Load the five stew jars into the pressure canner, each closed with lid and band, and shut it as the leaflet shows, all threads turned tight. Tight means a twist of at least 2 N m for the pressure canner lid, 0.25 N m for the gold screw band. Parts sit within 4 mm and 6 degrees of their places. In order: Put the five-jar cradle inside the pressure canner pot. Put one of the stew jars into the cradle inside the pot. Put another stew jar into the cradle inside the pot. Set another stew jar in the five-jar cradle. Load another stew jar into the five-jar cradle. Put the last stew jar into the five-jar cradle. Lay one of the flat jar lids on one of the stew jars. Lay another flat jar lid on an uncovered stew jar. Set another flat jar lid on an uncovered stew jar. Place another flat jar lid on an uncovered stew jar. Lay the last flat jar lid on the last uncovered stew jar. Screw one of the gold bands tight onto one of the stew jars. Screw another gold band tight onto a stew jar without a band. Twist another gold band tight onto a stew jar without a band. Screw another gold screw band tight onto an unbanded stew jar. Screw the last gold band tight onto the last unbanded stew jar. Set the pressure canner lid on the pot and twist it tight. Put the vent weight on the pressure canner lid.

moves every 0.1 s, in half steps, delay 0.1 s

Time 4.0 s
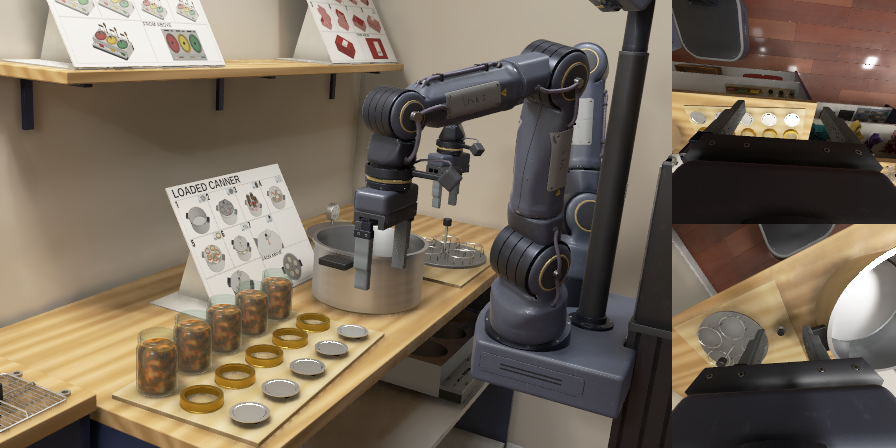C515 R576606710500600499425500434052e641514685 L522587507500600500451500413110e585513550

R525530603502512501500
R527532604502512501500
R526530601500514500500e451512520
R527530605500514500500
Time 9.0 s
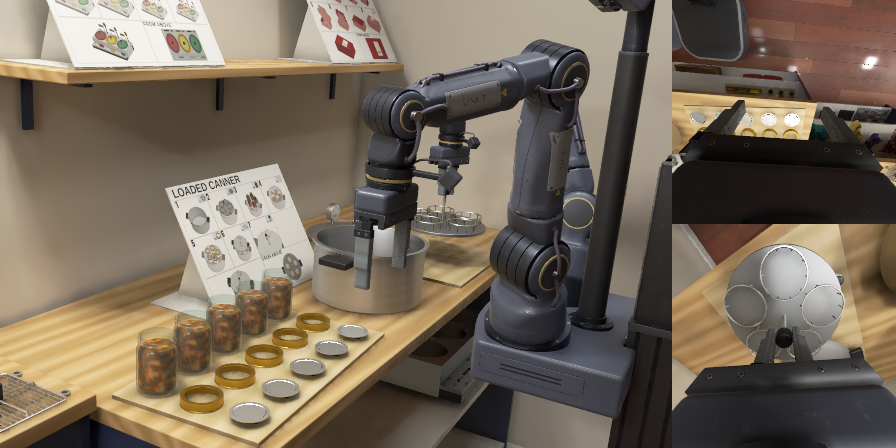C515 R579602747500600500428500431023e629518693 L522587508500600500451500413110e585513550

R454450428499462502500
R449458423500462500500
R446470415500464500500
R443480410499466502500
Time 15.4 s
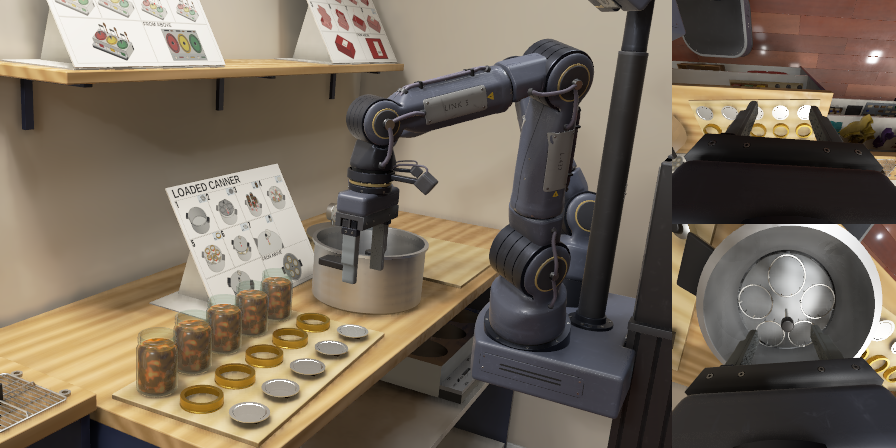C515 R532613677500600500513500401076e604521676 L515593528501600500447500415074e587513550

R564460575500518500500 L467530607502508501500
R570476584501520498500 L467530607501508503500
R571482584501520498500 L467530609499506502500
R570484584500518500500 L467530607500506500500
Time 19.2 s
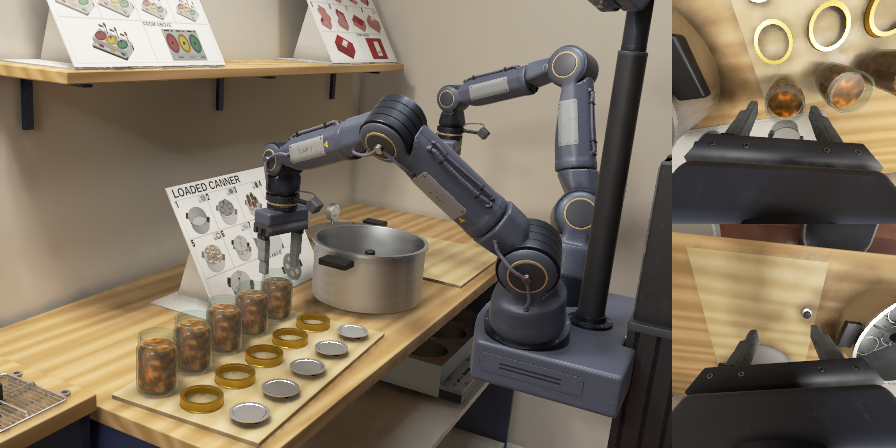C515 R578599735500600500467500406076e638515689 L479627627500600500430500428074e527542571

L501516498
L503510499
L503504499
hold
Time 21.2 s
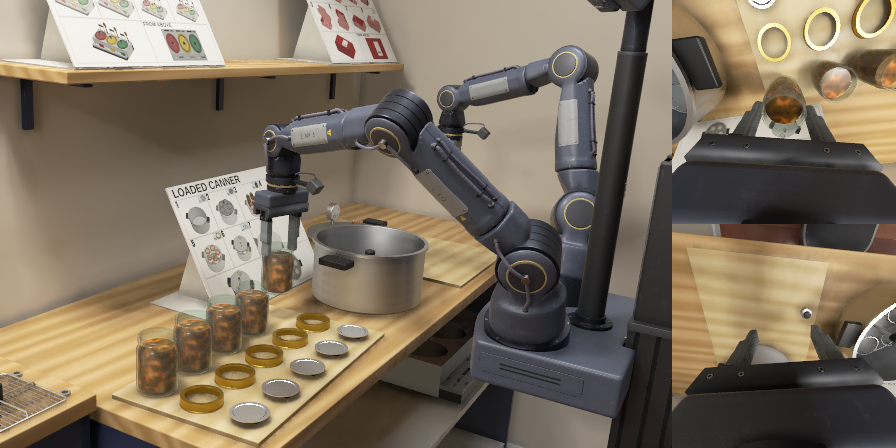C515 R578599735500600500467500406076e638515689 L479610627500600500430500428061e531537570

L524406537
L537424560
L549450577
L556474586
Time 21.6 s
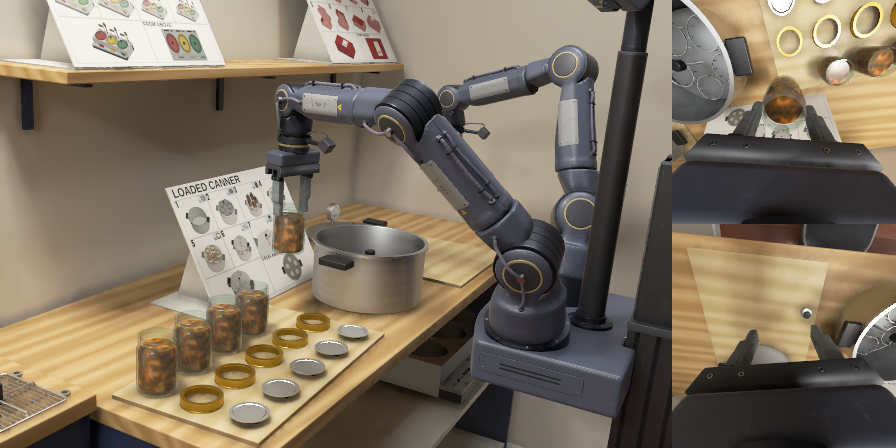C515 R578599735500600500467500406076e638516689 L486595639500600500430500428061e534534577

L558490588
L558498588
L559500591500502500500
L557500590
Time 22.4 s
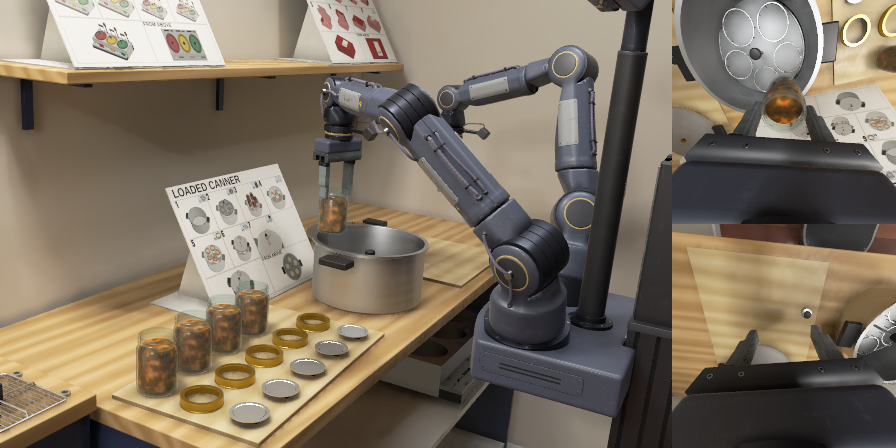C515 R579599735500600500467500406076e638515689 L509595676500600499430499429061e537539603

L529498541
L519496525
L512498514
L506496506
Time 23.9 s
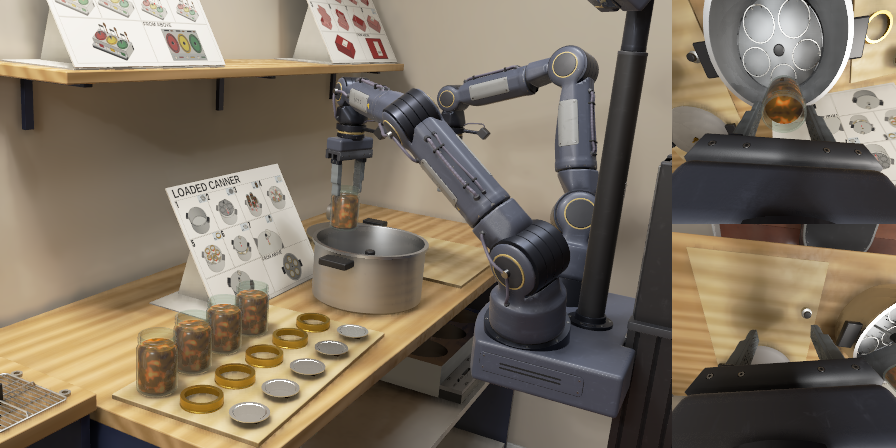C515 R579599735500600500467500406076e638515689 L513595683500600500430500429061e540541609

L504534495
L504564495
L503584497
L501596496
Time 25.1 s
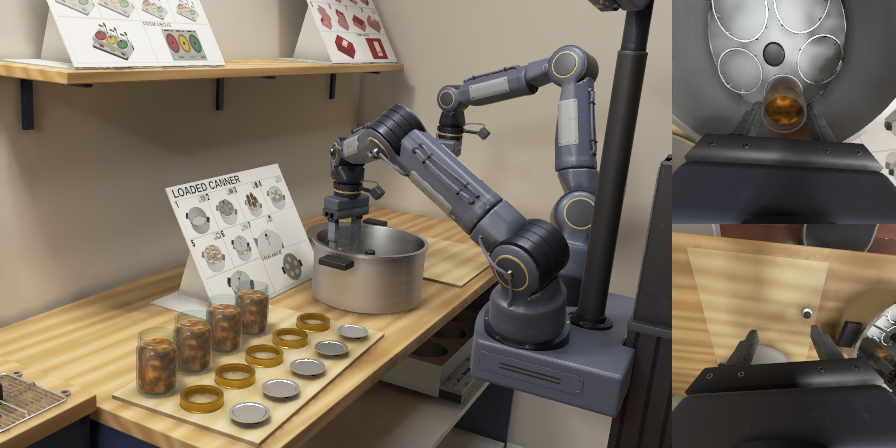C515 R579599735500600500467500406076e638515689 L514630683500600500430500429061e533549610

hold
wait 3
L501502496500500500513
hold
hold
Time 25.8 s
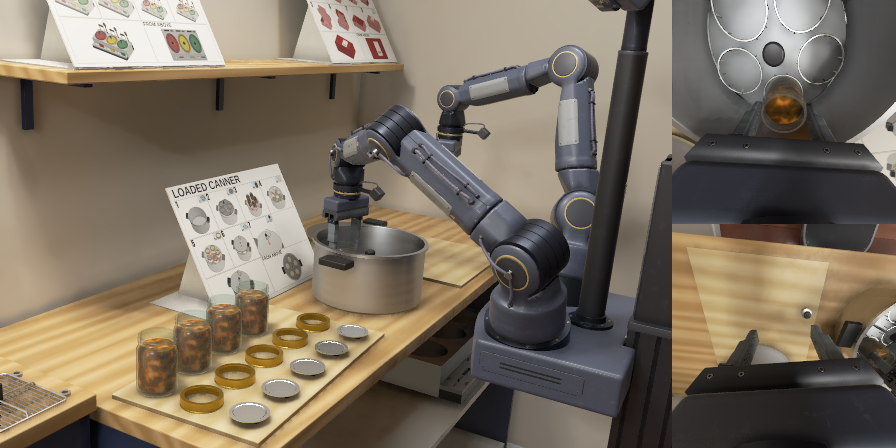C515 R579599735500600500467500406076e637515689 L514630683500600500430500429062e532549609

hold
hold
hold
L501488498
L501474498
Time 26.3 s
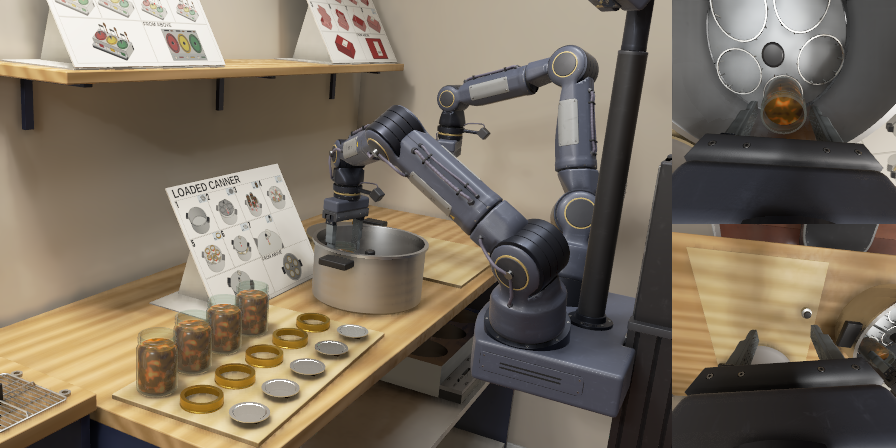C515 R579599735500600500467500406076e638515689 L514629682500600500430500429074e532549609

L501450496
L499424491
L486418472500498500500
L471432446
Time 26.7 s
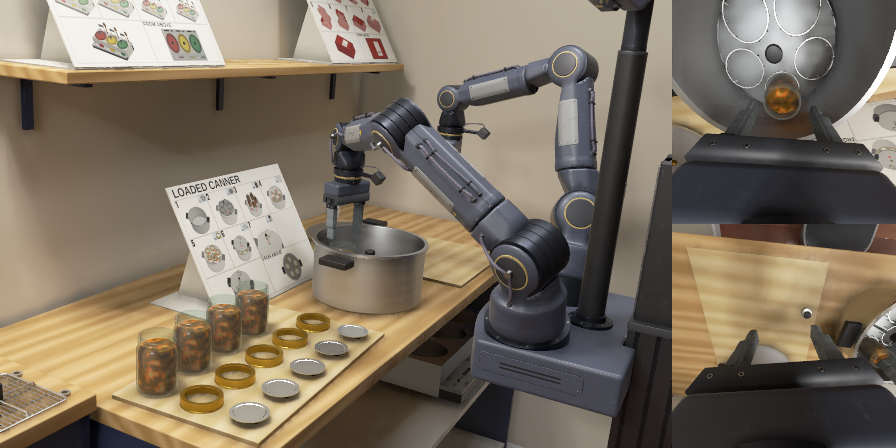C515 R579599735500600500467500406076e638515689 L512615679500600500430500428074e535544606

L458460423500498500500
L447482409500496500500e484482427
L447498405500496500500e483490429
L447504405500496500500e489490431
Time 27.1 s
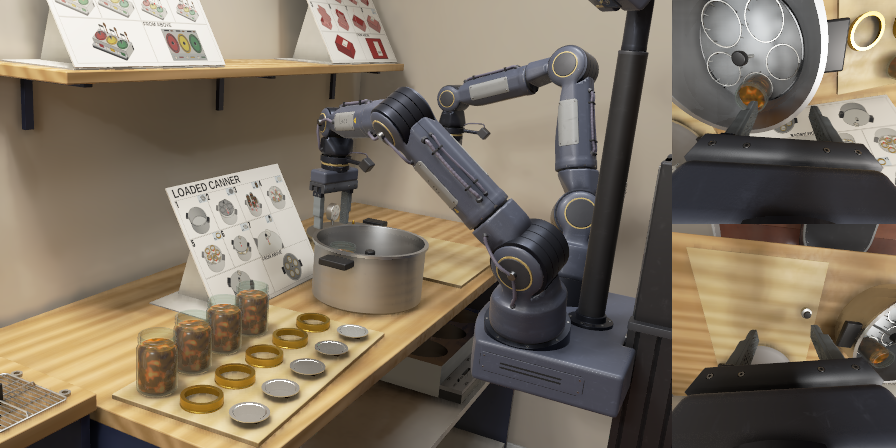C515 R578599735500600500467500406076e637515689 L502611663500600500432500427074e533539592

L447504405500496500500e491490436
L445506404500496500500e493492439
R501500498 L448508407500496500500e495496444
L450512408e496500448
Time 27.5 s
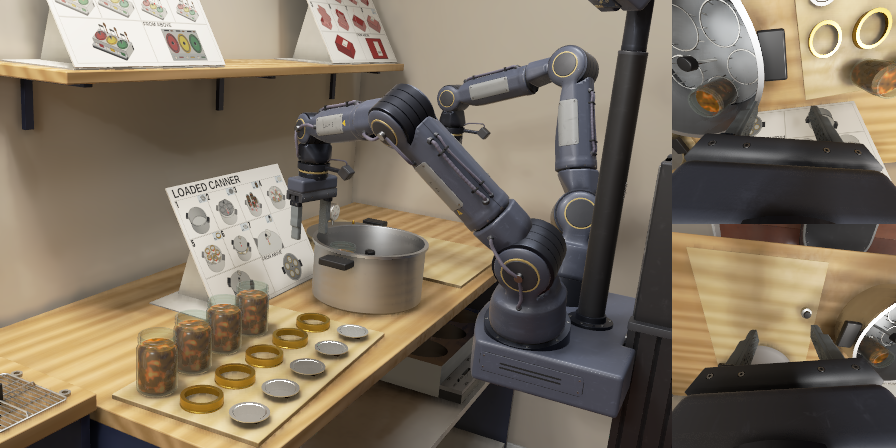C515 R578599735500600500467500406076e637515689 L491613644500600500434500425074e532537578

L449514406500496500500e495502450
L448516407e494506454
L447520405
L447522409497498501500
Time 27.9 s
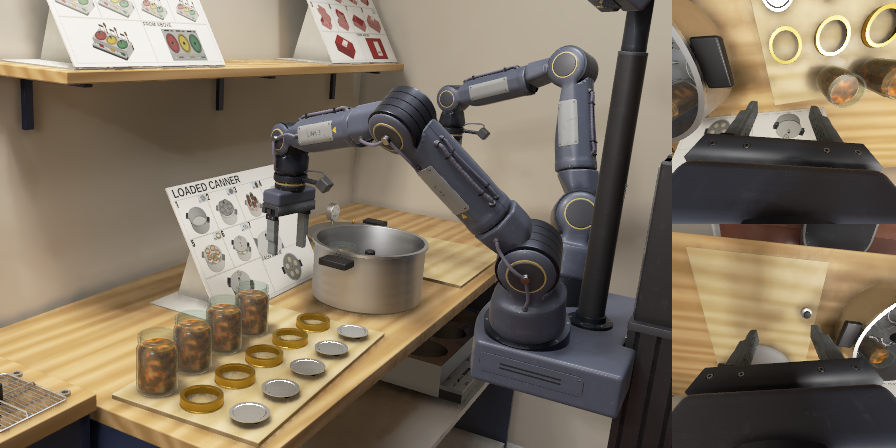C515 R578599735500600500467500406076e637516689 L480617624500600501435501424074e531538568

L450522414
L457520425500498500500
L469514441
L479510455
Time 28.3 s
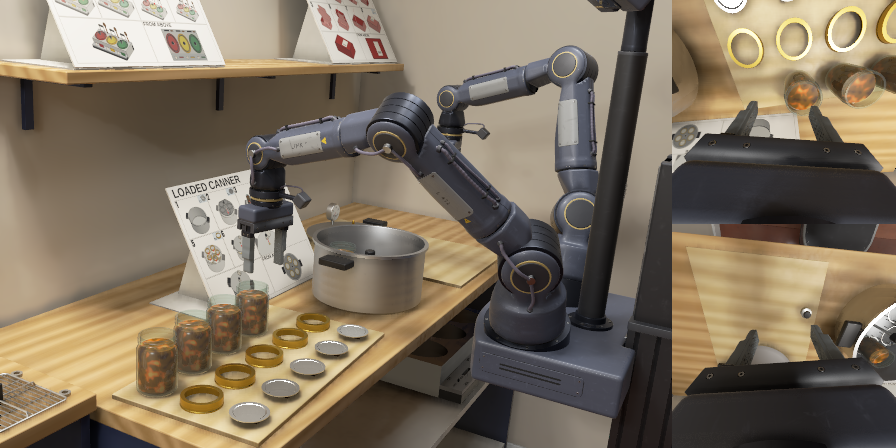C515 R578599735500600500467500406076e637516689 L470621608500600500436500423074e530540562

L488506473
L492504480
L495500490
hold
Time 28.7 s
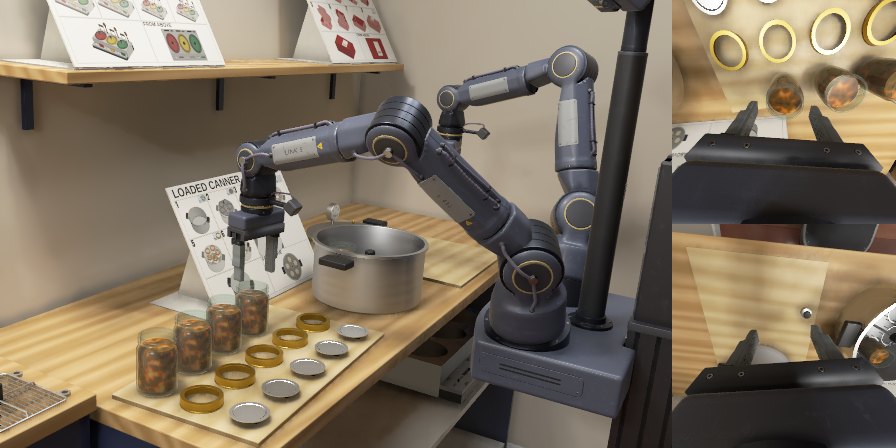C515 R578599735500600500467500406076e637516689 L468622604500600500436500423074e529541560

hold
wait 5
L504498501
hold
hold
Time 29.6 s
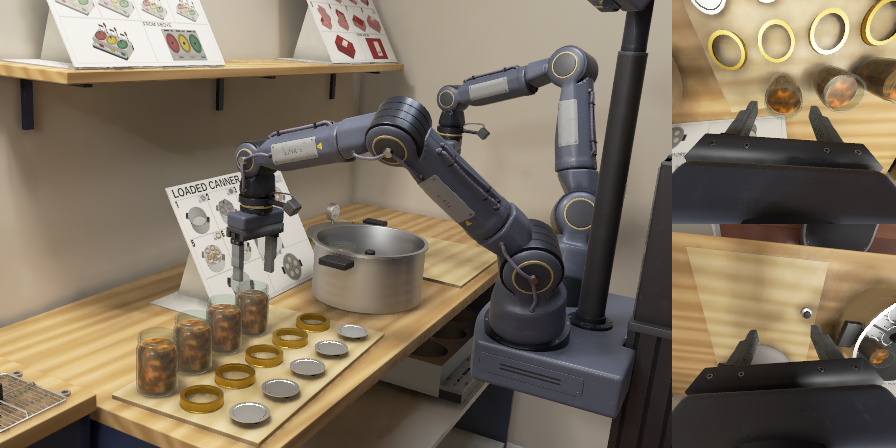C515 R578599735500600500467500406076e637516689 L468622604500600500436500423074e529541560

hold
L502514501
L501528503
L500536500
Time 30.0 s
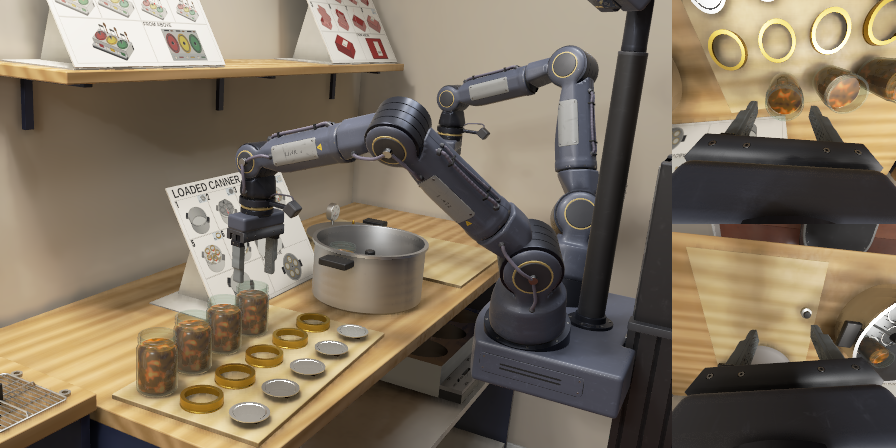C515 R578599735500600500467500406076e637516689 L468625605500600500436500423074e528542560

L500532500
L502524501
L503516499
hold
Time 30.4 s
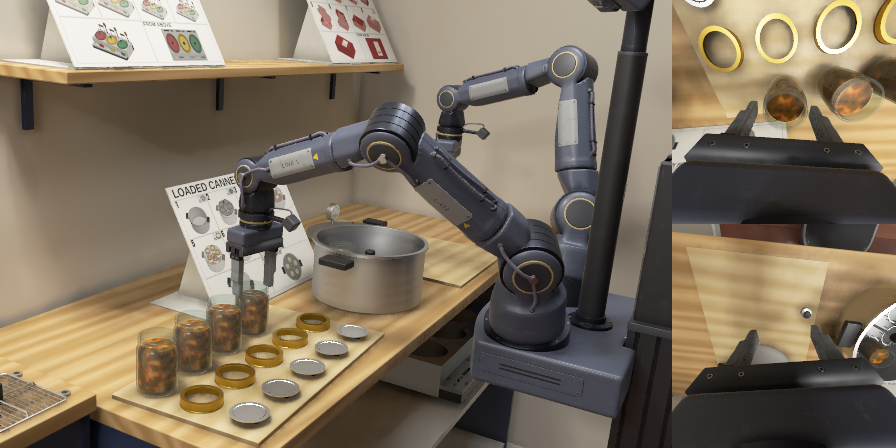C515 R578599735500600500467500406076e637516689 L468631605500600500436500423074e527544561

hold
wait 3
L502498501500498500474
hold
hold
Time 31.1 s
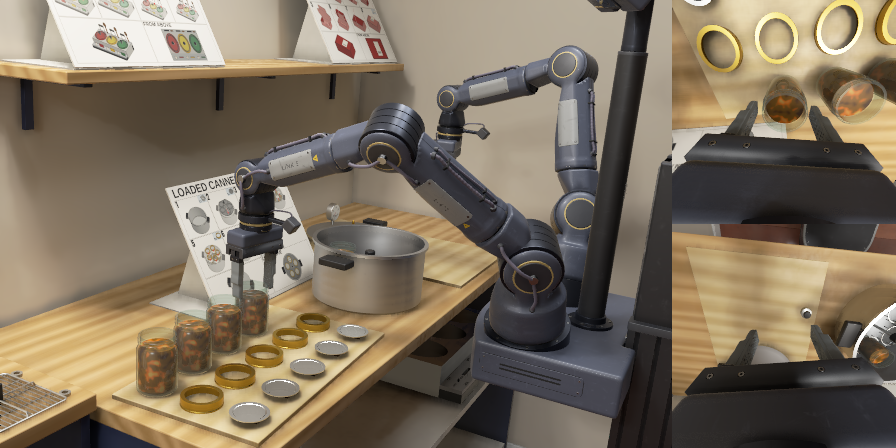C515 R578599735500600500467500406076e637516689 L468631605500600500437500423074e527544561

hold
hold
hold
L503490499
L503472499
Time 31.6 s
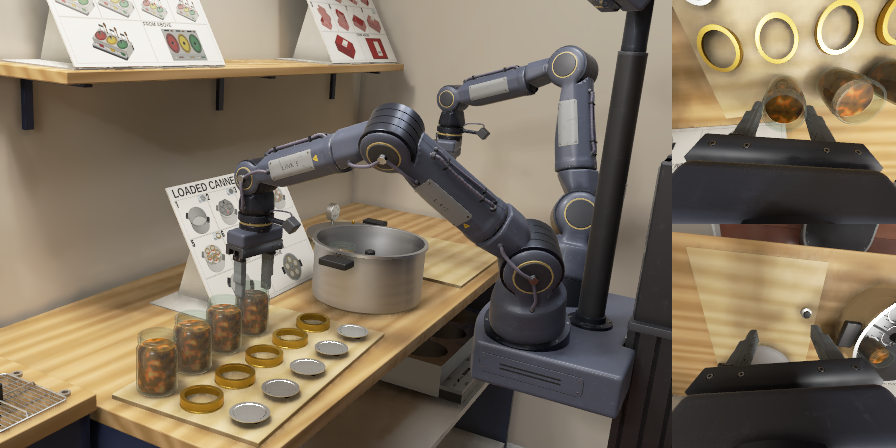C515 R578599735500600500467500406076e637516689 L468631605500600500437500423061e527544561

L502442501e510486495
L502414501e516478495
L503390503e523472499
L508382509499502502500
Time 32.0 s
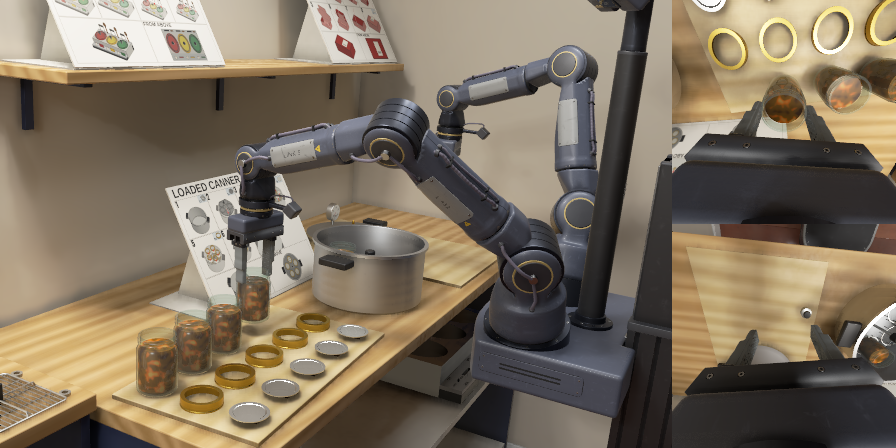C515 R578599735500600500467500406076e637515689 L468618605500600500437500423061e530539560

L521390526499506502500
L536406545500508500500
L552430565500510500500
L563456579500512500500
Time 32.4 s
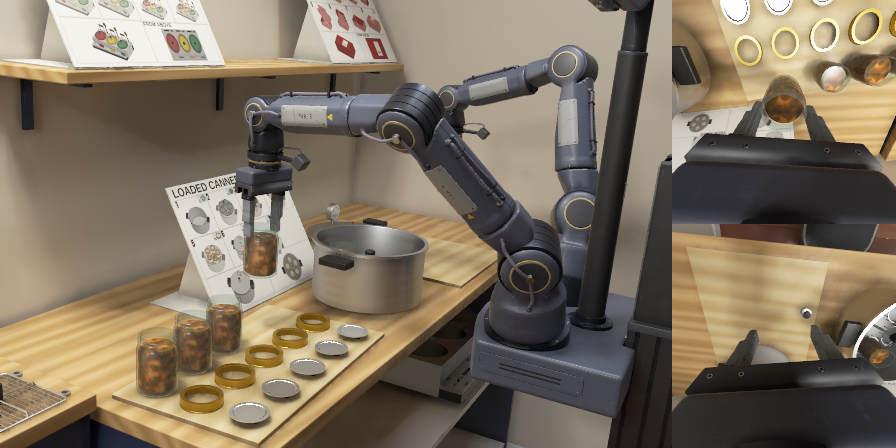C515 R578599735500600500467500406076e637515689 L473597612500600500434500425061e535533564

L569478585502514501500
L570490588502516501500
L570498588500514500500
L572500591500514500500e495504541
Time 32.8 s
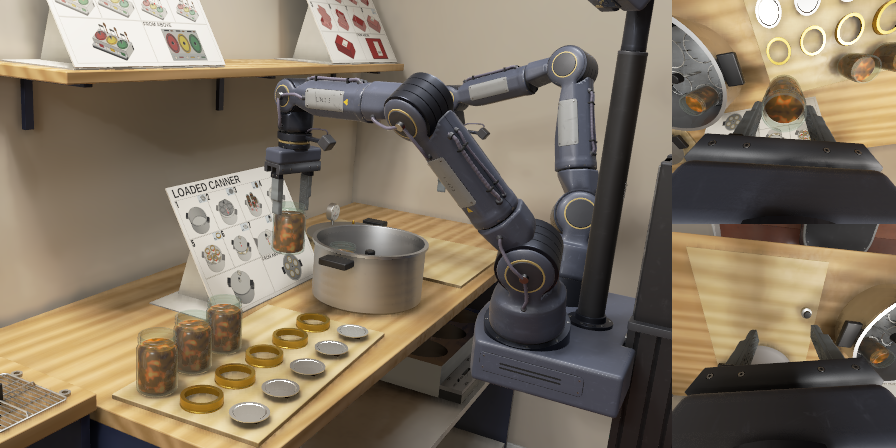C515 R578599735500600500467500406076e637515689 L487594630499600500426500433061e538531571

L570500588500514500500
L571498586501516498500
L572498589501516498500
L570498588502514501500
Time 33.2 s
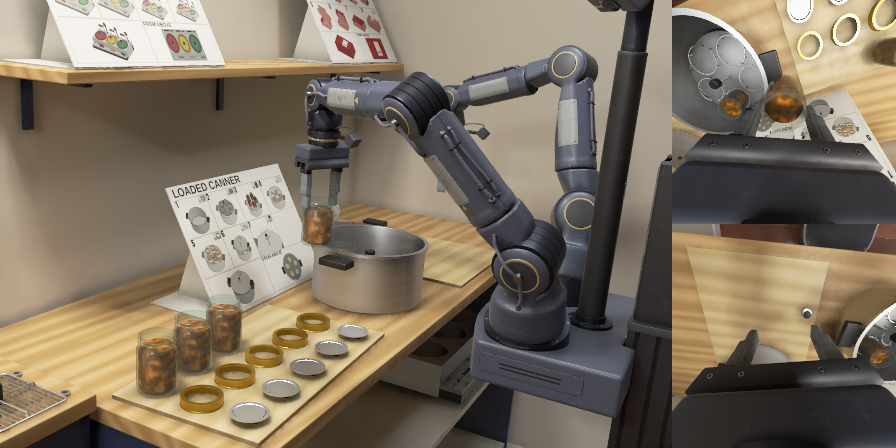C515 R578599735500600500467500406076e637515689 L503594651500600500418500442061e537532581

L570498590502514501500
L570498588500514500500
L571500586500514500500
L569498585500516500500
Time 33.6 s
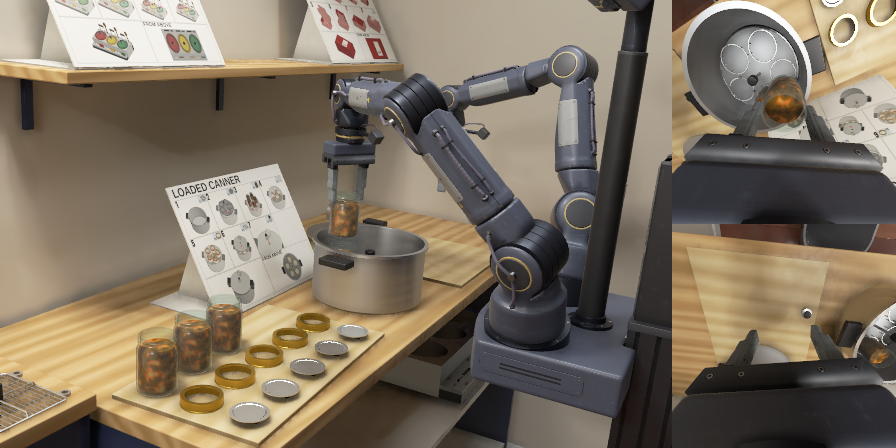C515 R578599735500600500467500406076e637515689 L516595668500600500414500450061e539534595

L566498582502514501500e510524573
L563498577502514501500
L550498558500510500500
L537498541500508500500
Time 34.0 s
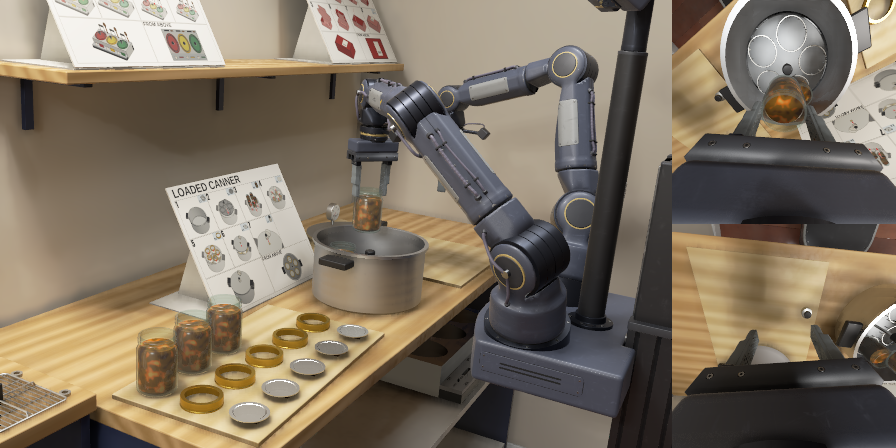C515 R578599735500600500467500406076e637515689 L529595685500600500409500459061e542538609

L523498526
L514496515503502499500
L508496507
L504496501500502500500
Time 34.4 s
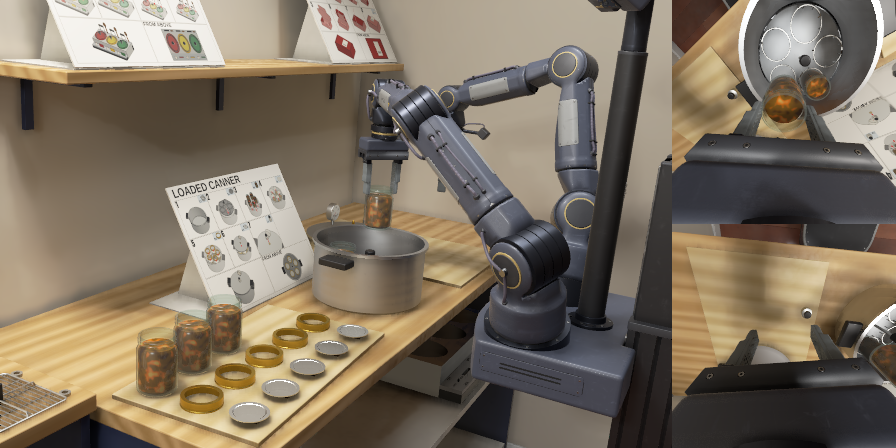C515 R578599735500600500467500406076e637515689 L534595691500600500408500461061e544540613

hold
hold
hold
hold
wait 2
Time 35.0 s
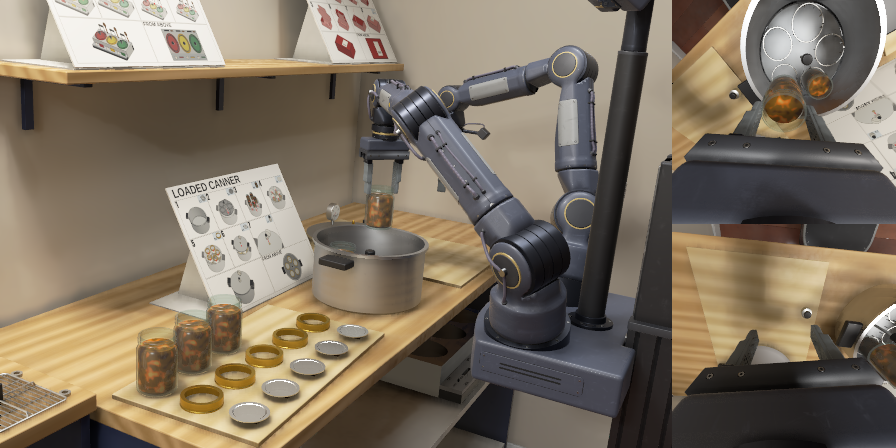C515 R578599735500600500467500406076e637515689 L534595692500600500407500462061e544540614

L500496494
hold
hold
hold
L499514496
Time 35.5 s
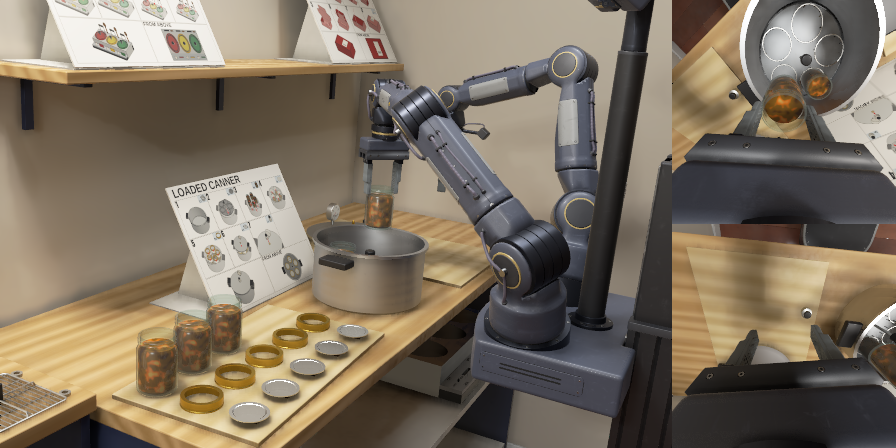C515 R578599735500600500467500406076e637515689 L534595691500600500407500462061e544540613

L497534495
L497564495
L501584496
L501594496
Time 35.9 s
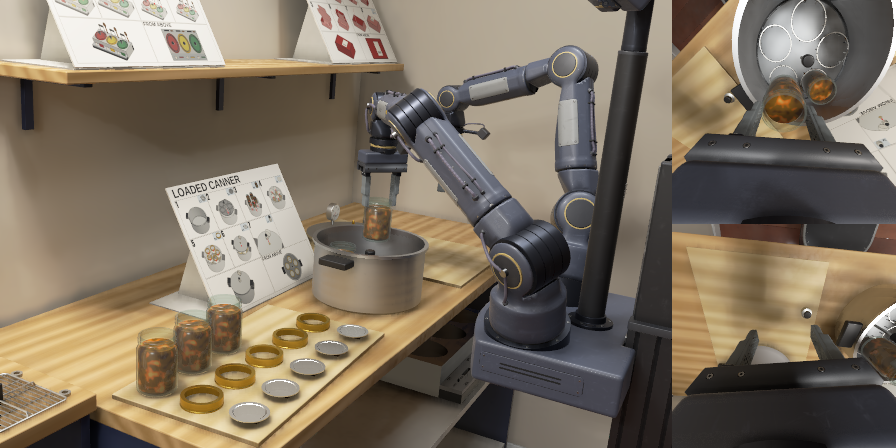C515 R578599735500600500467500406076e637515689 L533608691500600500408500462061e541542613

L501588496
L501570496e481526506
L503548497
L503536497
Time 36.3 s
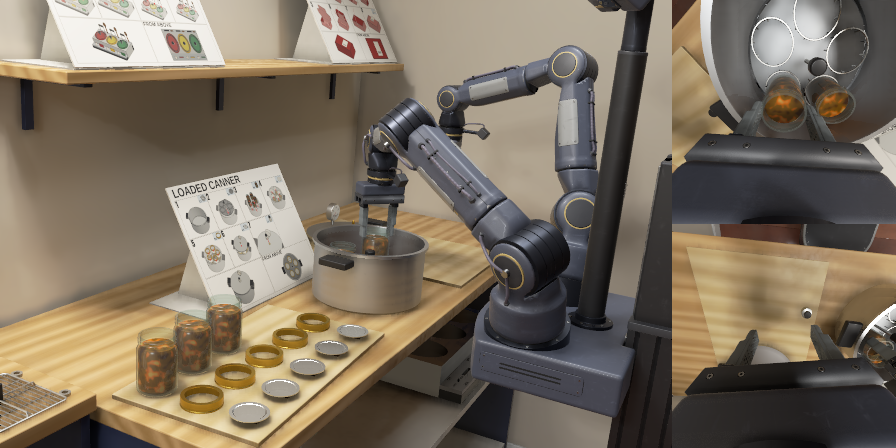C515 R578599735500600500467500406076e637515689 L534625691500600500407500462061e538547615

L501530496
L499524496
L501514498
L501504498
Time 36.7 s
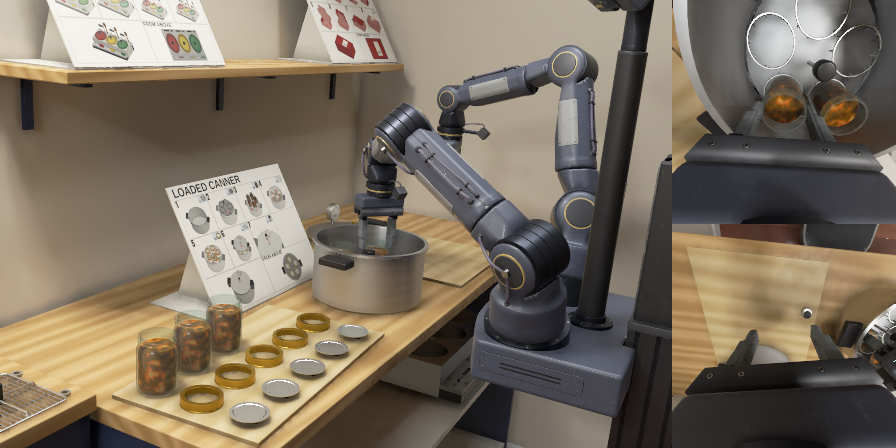C515 R578599735500600500467500406076e637515689 L533630691500600500408500462061e537549616

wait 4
L501502498500500500513
hold
hold
hold
